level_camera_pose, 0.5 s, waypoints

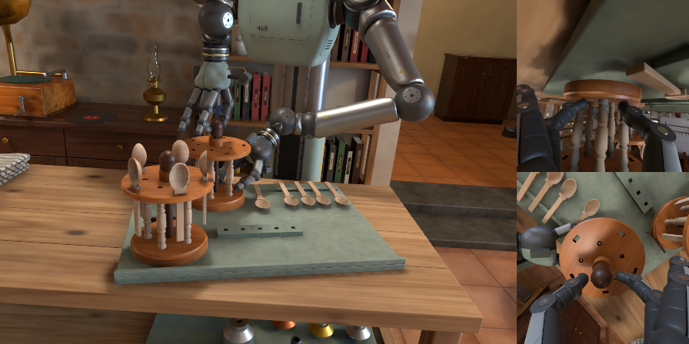R -89 241 949, 1 100 0, -49 1 -87, 41, tips 0 -31 145, 23 96 135, 0 28 146, -23 96 135. L -49 401 987, -57 57 -58, 71 -1 -71, 44, tips 0 32 145, 23 -99 132, 0 -30 146, -23 -103 129. Base. Camera 451, 2 35 94, 100 -6 0
R478560487501600500451501413041t500500500i500500500m500500500r500500500 L488600497443557442571499429044t500500500i500500500m500500500r500500500 B500500500

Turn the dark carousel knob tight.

R478560487502600500522500402040t500501500i500507494r500507494 L488601497443558442571499429044i500497497m500500501
